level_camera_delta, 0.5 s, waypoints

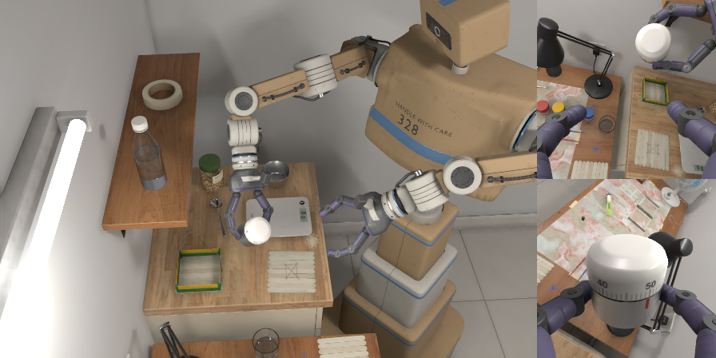R -66 1004 784, 6 68 -73, -80 -41 -45, 55, tips 0 -37 146, 0 34 146. L 111 945 734, -78 62 5, -15 -27 95, 76, tips 0 47 146, 0 -46 147. Camera 2322, -2 73 69, 100 2 0

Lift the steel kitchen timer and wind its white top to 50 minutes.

R432448593491562467485t500525494i500465488 L502499501500500500501t500501500i500499500
